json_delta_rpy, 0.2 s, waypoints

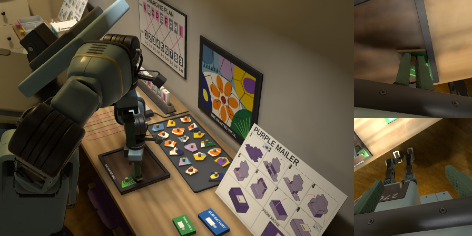R 256 -201 1294, 0 0 -100, 0 -100 0, 110. L 309 154 853, 0 0 -100, -24 -97 0, 11. Base. Camera 188 -1056 1873, 19 82 -54, 97 -22 0

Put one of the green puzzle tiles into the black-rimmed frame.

{"right": {"position": {"x": 0.1, "y": 0.0, "z": 0.0}}, "left": {"position": {"x": 0.0, "y": 0.0, "z": -11.0}, "rotation": {"roll": 0.0, "pitch": 0.0, "yaw": 0.5}, "grip": 0.06}}
